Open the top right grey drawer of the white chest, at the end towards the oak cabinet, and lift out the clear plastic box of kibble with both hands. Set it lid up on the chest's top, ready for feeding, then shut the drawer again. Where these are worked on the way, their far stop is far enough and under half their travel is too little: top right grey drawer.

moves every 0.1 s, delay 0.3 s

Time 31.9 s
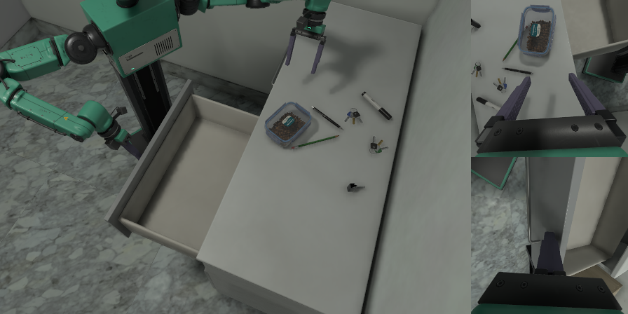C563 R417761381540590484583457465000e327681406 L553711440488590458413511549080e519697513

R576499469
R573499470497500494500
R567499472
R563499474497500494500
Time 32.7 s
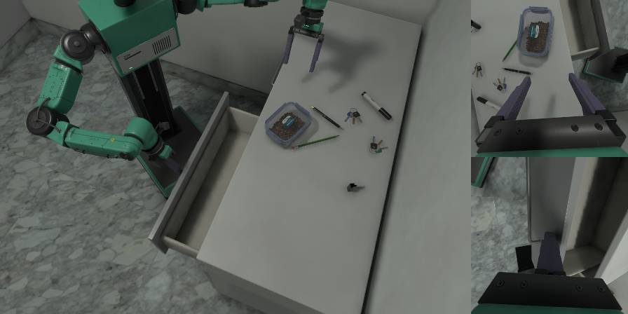C563 R456761365540590484583457466000e360712385 L551710440489590458413512549080e519697512

R564499473
R554499476497501494500
R544499480
R534499484
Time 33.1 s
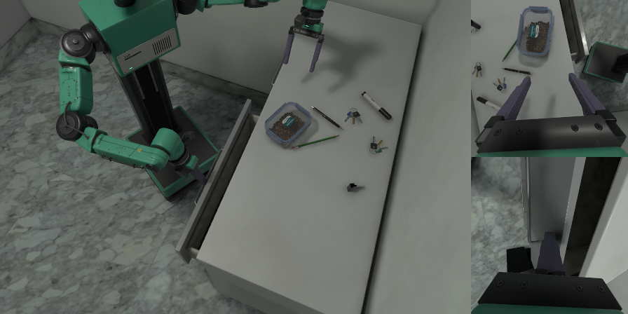C563 R477761356542589484583455466000e381714382 L552711440489590458413512549080e519697512

R528499486
R524499488
R522499489
R519499490
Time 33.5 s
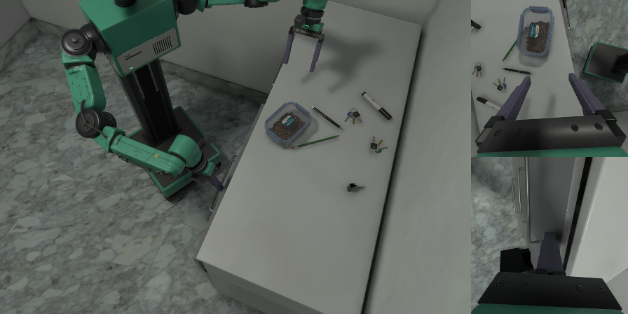C563 R489761352543589483582454466000e396712384 L552711440489590458413512549080e519697512

R518499491
hold
R515499492497500496500
hold
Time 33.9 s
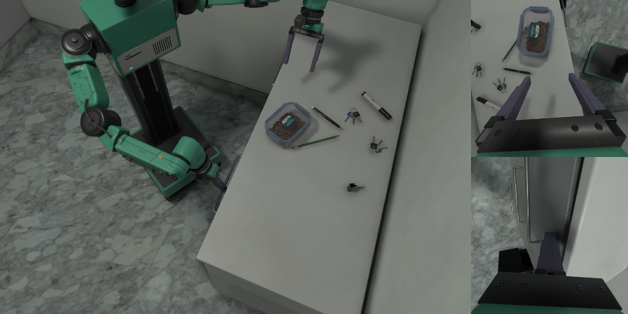C563 R492761350543589483582454466000e400711385 L552711440488590458413511549080e519697512

hold
R516499491
R517499491
R517499491
hold
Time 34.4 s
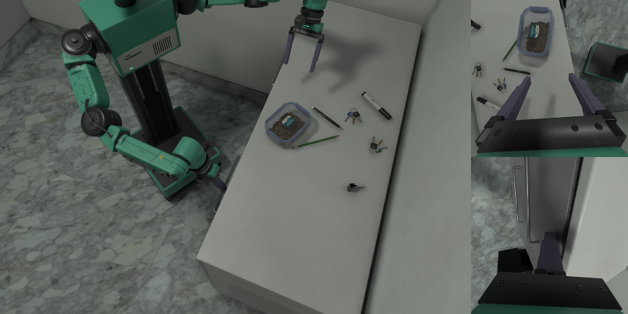C563 R492761350543589483582453466000e400711385 L552711440488590458413511549080e519697512

hold
R511496493
R504493496497501497528
R491487502
R475480508498500498540
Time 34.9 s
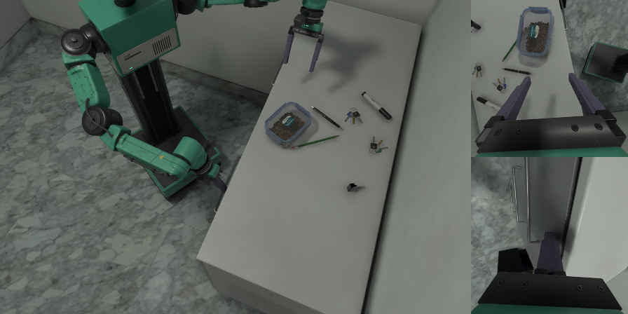C563 R492761350543589483582454466000e401711386 L551710440489590458413512549080e519697512

R469467511498500497528
R458474517500500501533
R457480518501500502500 L498499503
R459483515501500502507 L498499501
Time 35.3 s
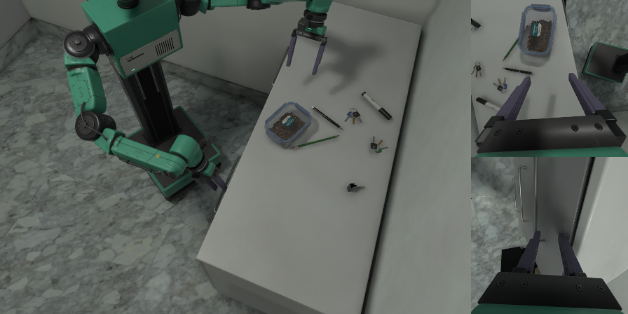C563 R488758352543588482582453467040e392711383 L554712439488590459413510549080e519697512

R469488511
R481493507501500501500
R491496503
R497498501
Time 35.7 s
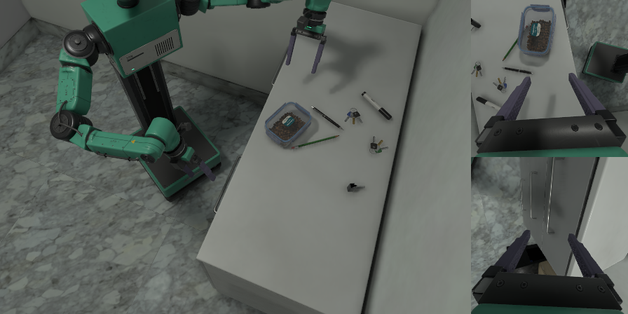C563 R471749359542589482583455466080e376709381 L553711440488590458413511549080e519697513

hold
hold
hold
hold
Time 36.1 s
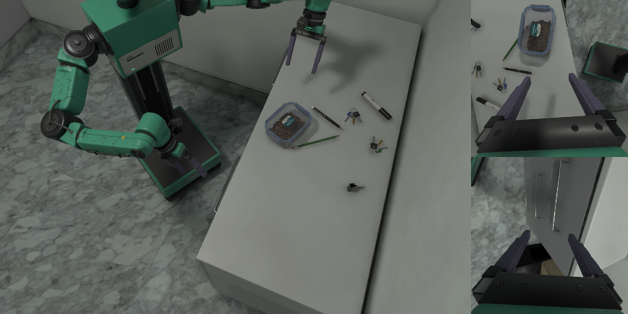C563 R466747360541590483583456466080e372708381 L553712440488590459413511549080e519697513

L498499500
hold
hold
hold
